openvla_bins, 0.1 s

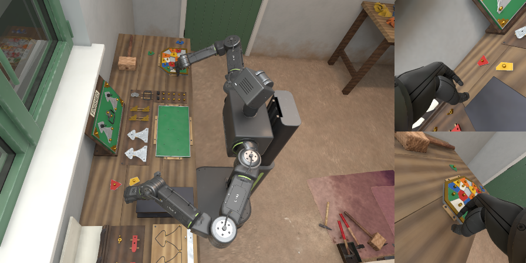R -133 -388 1715, -11 56 82, -27 -81 52, 10, tips 12 23 105, 13 55 105, 5 36 62, -8 34 55, -18 34 48. L -274 285 1125, -11 57 81, 98 18 1, 10, tips 13 -24 105, 13 -56 105, 5 -36 62, -8 -34 56, -18 -33 50. Base. Camera 1251, 11 -57 -81

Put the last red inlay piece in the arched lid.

122 149 113 130 116 110 33 128 128 128 128 128 128 128 128 128 128 128 128 128 128 128 128 128 128 128 128 128 32 128 128 128 128 128 128 128 128 128 128 128 128 128 128 128 128 128 128
